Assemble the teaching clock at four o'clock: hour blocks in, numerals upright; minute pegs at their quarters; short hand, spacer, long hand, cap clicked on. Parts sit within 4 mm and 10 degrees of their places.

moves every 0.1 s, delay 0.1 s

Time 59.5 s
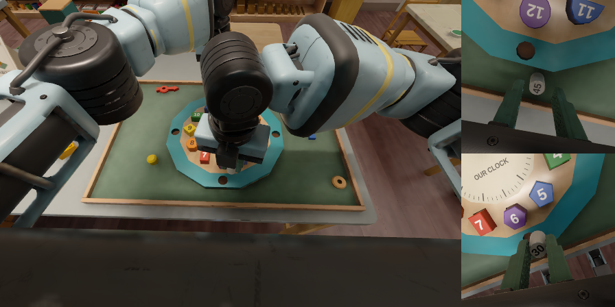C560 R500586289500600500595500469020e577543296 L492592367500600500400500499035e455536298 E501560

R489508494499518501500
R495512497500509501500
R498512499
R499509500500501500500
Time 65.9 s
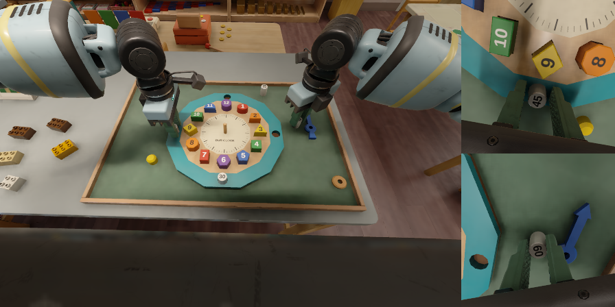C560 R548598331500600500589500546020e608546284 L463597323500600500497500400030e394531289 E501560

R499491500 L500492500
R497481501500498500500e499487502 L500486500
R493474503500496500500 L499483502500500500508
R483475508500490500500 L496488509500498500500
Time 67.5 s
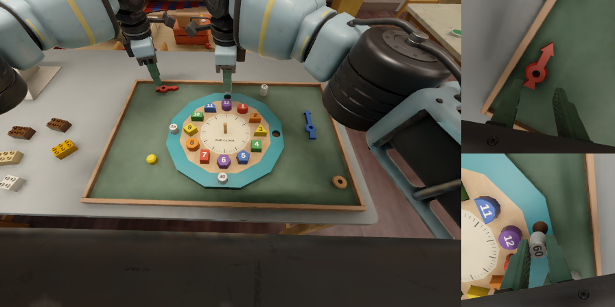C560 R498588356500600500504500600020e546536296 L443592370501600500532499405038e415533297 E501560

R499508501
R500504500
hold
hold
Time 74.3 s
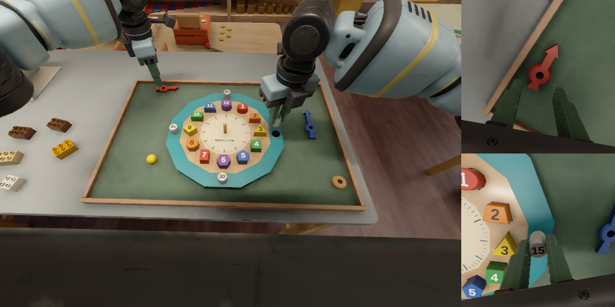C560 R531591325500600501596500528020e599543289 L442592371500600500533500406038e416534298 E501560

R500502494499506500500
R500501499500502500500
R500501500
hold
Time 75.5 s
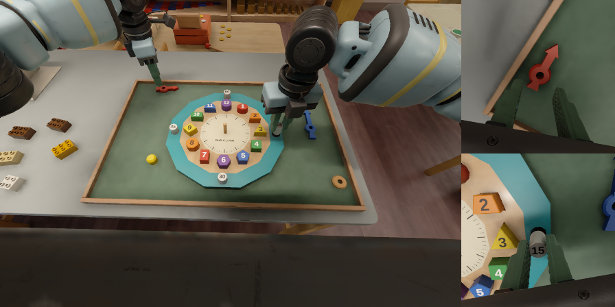C560 R532592321500600500599500515020e601544288 L442592371500600500533500406038e416534298 E501560

R500505500 L500512500
R500506500 L500516500
R500507500 L500517500
R500507500 L500515500
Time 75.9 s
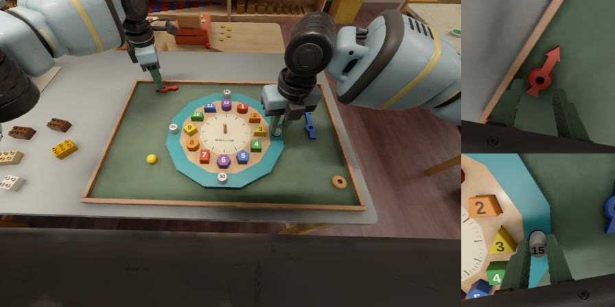C560 R532594321500600500599500514020e601545288 L442597371500600500532500405038e416536298 E501560

R500505500 L500512500
R500503500 L500507500
R500501500500500500510 L500503500500500500488
hold
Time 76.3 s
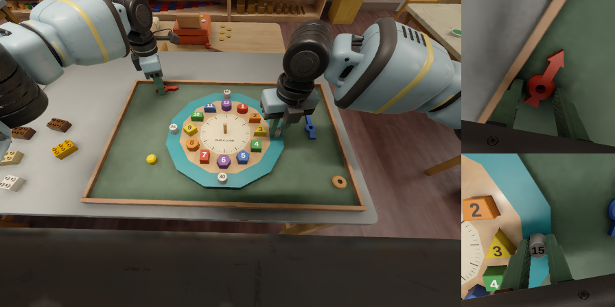C560 R532596321500600500599500514020e601546288 L442602371500600500532500405038e417539298 E501560

hold
hold
L500500499500500500495
hold
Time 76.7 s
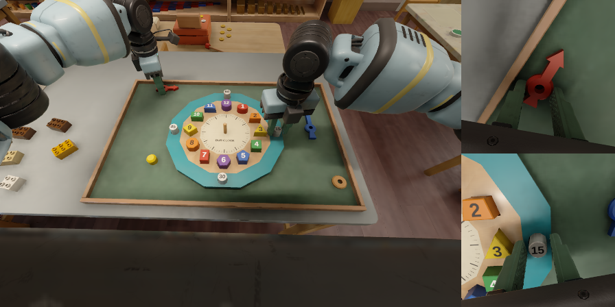C560 R532596321500600500599500514030e601546288 L442602371500600500532500405031e417539298 E501560

L500500500
R500497500 L500497500
R500492500 L501491500
R500487499500499500500 L502480498
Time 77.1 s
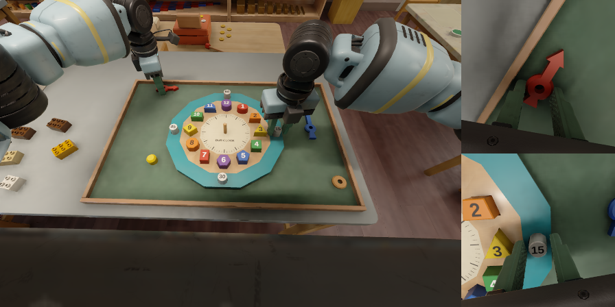C560 R532596321500600500599500514030e601546288 L442602370500600500532500405031e416539298 E501560

R502484497500497500518 L505470495500502500500
R511488490500491500500 L515467487500506499500e490478497
R521495481500483500500 L525470478499509500500e489479495
R532499469500473500500e535496478 L534480469499511500500e490486495
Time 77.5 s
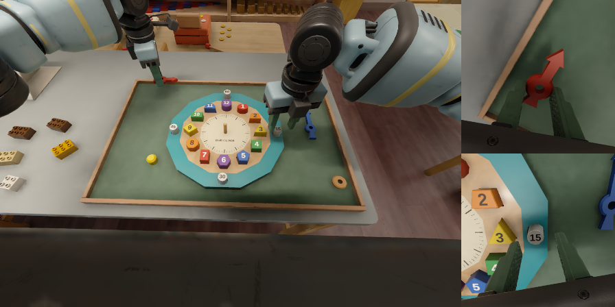C560 R534590319500600500598500521048e603544287 L446591368500600500528500404031e414533297 E501560

R541500460500464500500 L541490464500514500500
R544500457500461499500 L543496461500515500500
R545501457499461499500 L544499461499515500500
R542503459499463499500 L544501461499515499500e507496502
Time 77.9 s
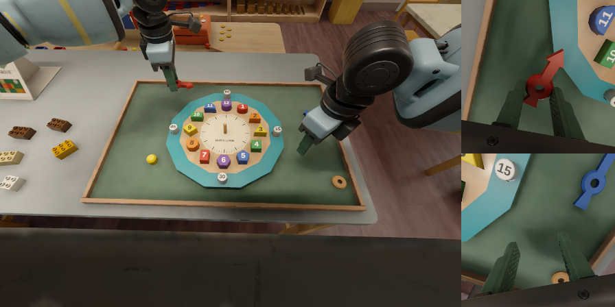C560 R550590303500600501577500564048e621543274 L462585352499600501509501400031e410528296 E501560

R537505464500467500500 L544501461500515499500
R525505475500477500500 L543500461500515500500
R513504487499488499500 L542500462499515500500
R505502496499495499500 L536502468499513500500
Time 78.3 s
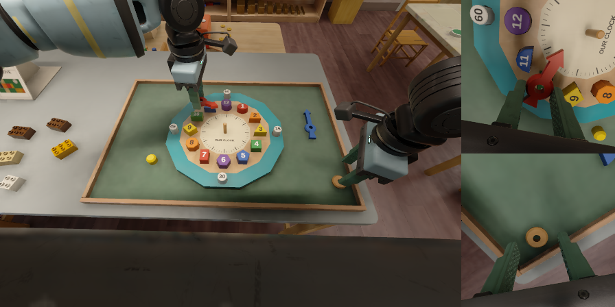C560 R566591288499600501539500592048e635542255 L481585335500600501486501401031e414527297 E501560

L529504474499510499500e518498504
R500500500 L519504483500506499500e510500502
L509503492500503500500e505501501
L503502498
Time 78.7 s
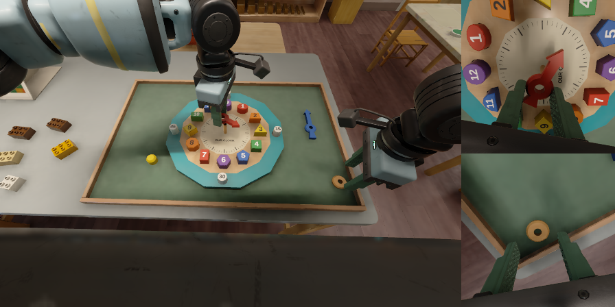C560 R567592287500600500534500594048e636542254 L494586323500600500471500404031e421527298 E501560

hold
hold
hold
R500502500 L499501499
R500504500500501500500 L499503498500499500500
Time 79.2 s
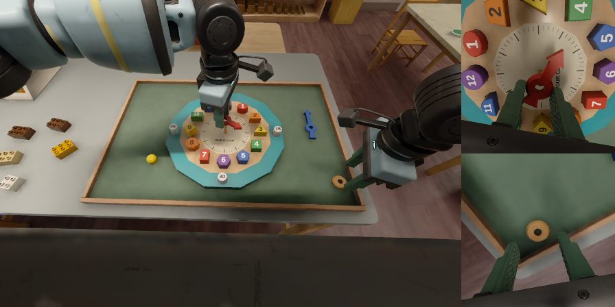C560 R567592287500600500534500594048e636542254 L495586323500600500470500405031e422527299 E501560

R500506500 L499506499
R500508500 L500508500
R500510500 L500511500
R500512500 L500513500
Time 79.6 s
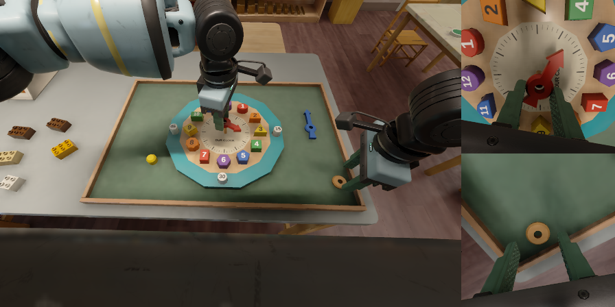C560 R567594287500600500535500594048e636543253 L495589322500600500471500404031e422528299 E501560

R500513500e500502499 L500515500
R500513500e499501500 L500515500
R500511500 L500512500
R500509500 L500509500
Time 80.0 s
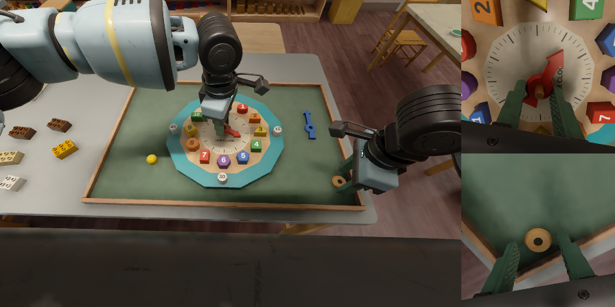C560 R567600287500600500535500594048e636545253 L495595322500600500471500404031e422531299 E501560

R500505500
R500502500500500500479 L500502500500500500511
hold
hold
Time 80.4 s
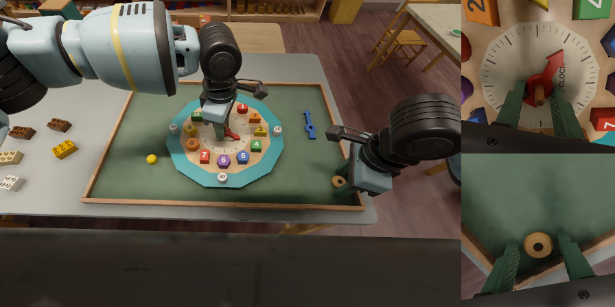C560 R567603287500600500535500594046e636546253 L495598322500600500471500404039e422533299 E501560

hold
L500499500
R500496500 L500496500
R499491500 L500491500
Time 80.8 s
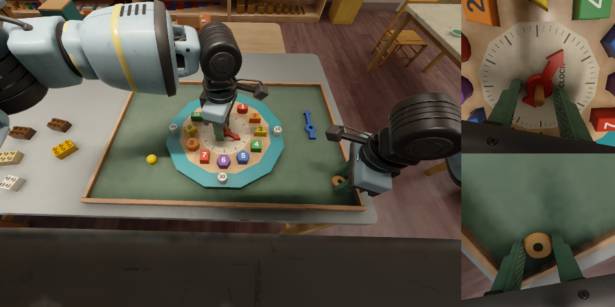C560 R567603287500600500535500594033e636546253 L495598322500600500471500404042e422533299 E501560

R496480502 L500481500
R490471505 L500474500500500500497
R477468511 L499476500
R464470518 L498483499500499500500e497487498
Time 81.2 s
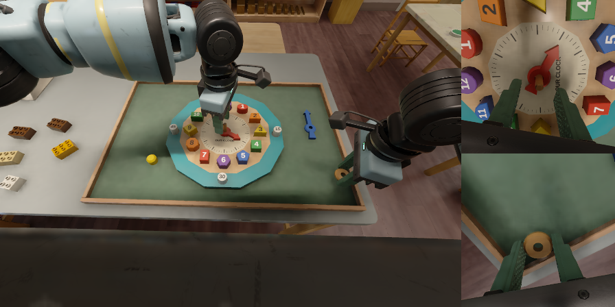C560 R564593288500600500535500594033e634544256 L495589322500600500471500404039e421529299 E501560

R453480524e462492549 L492492497500498500500
R447491526e456495548 L483497493500497500500
R445497527e453499543 L470499487500495500500
R446500527e451500537 L459500483500492500500
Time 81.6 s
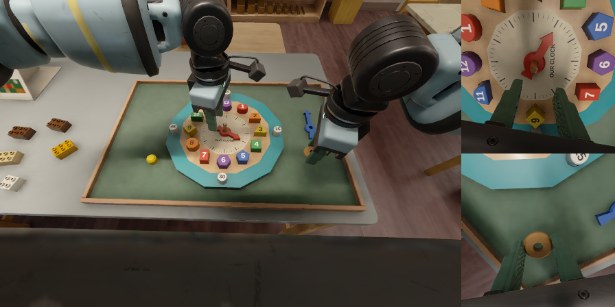C560 R543585299501600499535500594033e618540276 L489585320500600500474500403039e417525297 E501560

R446500527e449499532 L452500480500491500500
R445500527501499501500e448499527 L448501477499491500500
R445501527e448499522 L447503477499490500500
R447501527 L450505478500490500500
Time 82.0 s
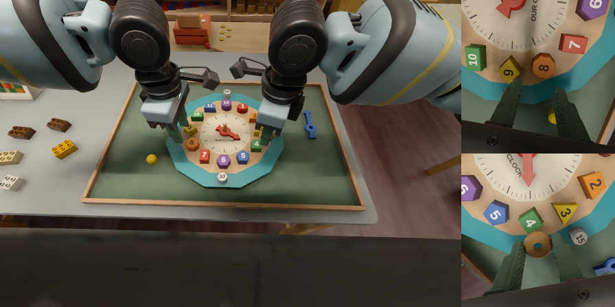C560 R519585311500600499534500594033e595540291 L468586311500600500488500401039e397525289 E501560

R452502525 L457510481500492500500
R459503521 L465515485499494500500
R473504514 L479513491499496501500
R487504508 L490508496
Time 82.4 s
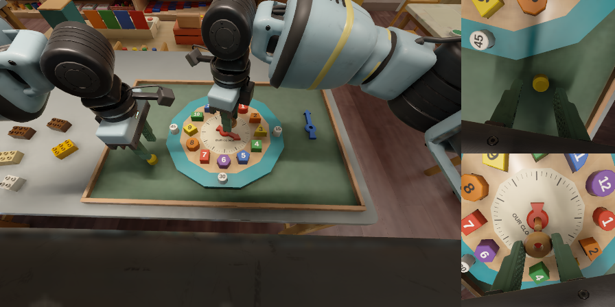C560 R499586321500600500534500594033e573540297 L450591303501600500499500400039e379529277 E501560

R497502504 L497503499
R500501501
L500500500
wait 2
R501501500
R501503500
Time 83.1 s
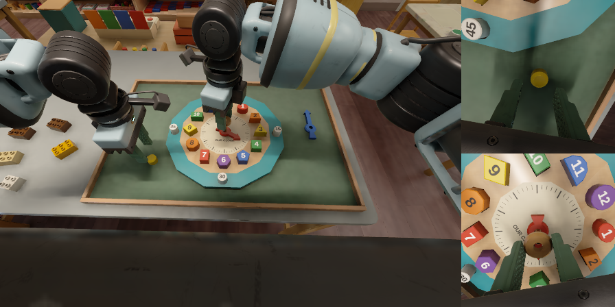C560 R497587322500600500534500594033e569540297 L449592303500600500500500400039e377530275 E501560

R500507500
R500510500
R500512501
R500513501
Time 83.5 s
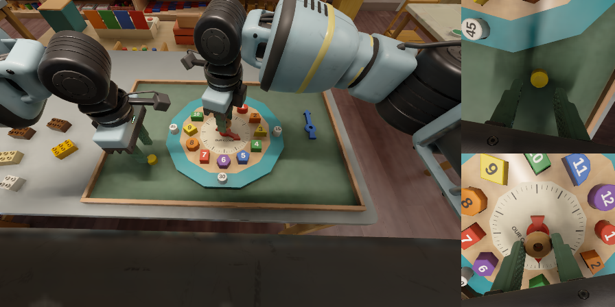C560 R497590322500600500534500594033e569542297 L449592303500600500500500400039e377530275 E501560

R500512500
R500510499
R500506500
R500503500500500500510
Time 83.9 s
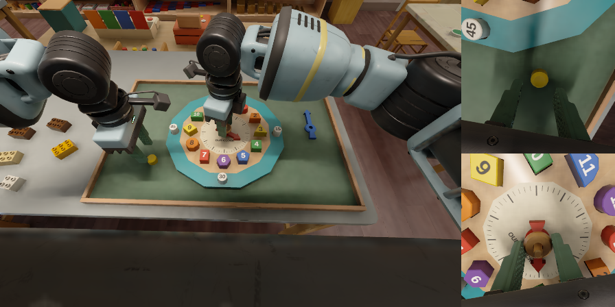C560 R497595322500600500534500594033e569545297 L449592303500600500500500400039e377530275 E501560

R500501500
hold
hold
R500499500e501497500
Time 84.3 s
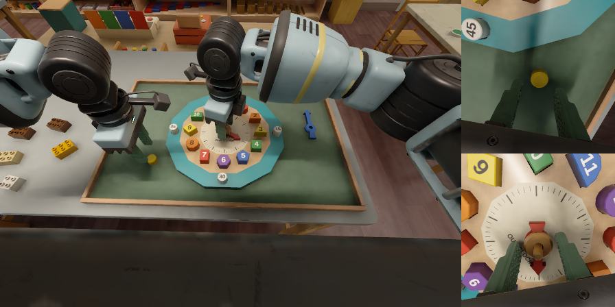C560 R497596322500600500534500594043e569545297 L449592303500600500500500400039e377530275 E501560

R500496500e499493501
R500491500
R500483500
R500477500500500500503
